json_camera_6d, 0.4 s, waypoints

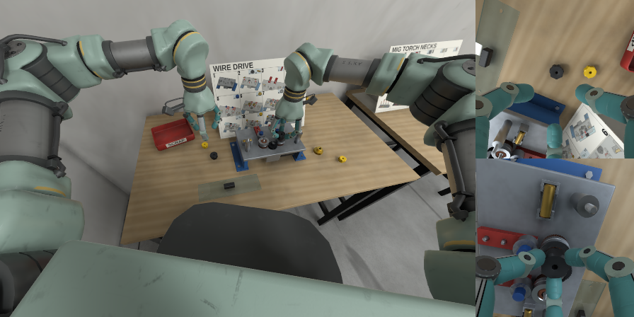R 164 -93 590, 0 60 80, -11 79 -60, 24, tips 0 -20 145, 17 10 146, -18 10 146. L -109 -98 533, 0 60 80, -93 -29 23, 50, tips 0 33 146, 29 -17 147, -29 -17 146. Base. Camera 540, 0 -60 -80
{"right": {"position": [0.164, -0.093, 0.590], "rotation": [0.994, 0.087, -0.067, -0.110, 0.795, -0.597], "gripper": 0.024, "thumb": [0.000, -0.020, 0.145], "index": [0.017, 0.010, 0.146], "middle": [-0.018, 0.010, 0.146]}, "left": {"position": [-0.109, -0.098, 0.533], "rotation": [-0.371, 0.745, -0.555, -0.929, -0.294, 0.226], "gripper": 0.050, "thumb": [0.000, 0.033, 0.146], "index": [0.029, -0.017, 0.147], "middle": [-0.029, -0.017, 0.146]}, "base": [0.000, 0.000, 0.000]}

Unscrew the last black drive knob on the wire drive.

{"right": {"position": [0.164, -0.095, 0.589], "rotation": [0.553, -0.667, 0.499, 0.833, 0.440, -0.335], "gripper": 0.010, "thumb": [0.000, 0.002, 0.133], "index": [-0.013, -0.007, 0.125], "middle": [0.012, -0.006, 0.125]}, "left": {"position": [-0.110, -0.097, 0.533], "rotation": [-0.371, 0.745, -0.555, -0.929, -0.294, 0.226], "gripper": 0.051, "thumb": [0.000, 0.033, 0.146], "index": [0.029, -0.017, 0.147], "middle": [-0.029, -0.017, 0.147]}, "base": [0.000, 0.000, 0.000]}
